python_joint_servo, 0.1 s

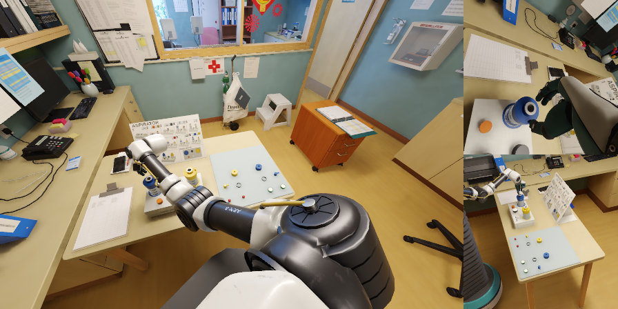R joints 46 -11 57 9 -70 -28, 658 -75 973, 0 0 -100, 84 54 0, 36, tips 15 21 124, 24 73 125, 6 72 126, -10 42 63, -21 39 57. Torso joints 457. Base. Head -43 45. Camera 54 -57 1562, 52 -48 -71, -68 -73 0
arm.servo_j([0.808, -0.185, 0.989, 0.164, -1.224, -0.490])
arm.gripper.move(0.036)
arm.move_thumb(0.015, 0.021, 0.124)
arm.move_index(0.024, 0.073, 0.125)
arm.move_middle(0.006, 0.072, 0.126)
arm.move_ring(-0.010, 0.042, 0.063)
arm.move_little(-0.021, 0.039, 0.057)
torso.move(0.457)
base.move(0.000, 0.000, 0.000)
head.move(-0.747, 0.786)

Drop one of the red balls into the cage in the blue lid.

arm.servo_j([0.681, -0.143, 1.277, 0.196, -1.393, -0.497])
arm.gripper.move(0.037)
arm.move_thumb(0.015, 0.021, 0.125)
arm.move_ring(-0.010, 0.042, 0.064)
arm.move_little(-0.021, 0.039, 0.059)
base.move(0.000, 0.000, 0.001)
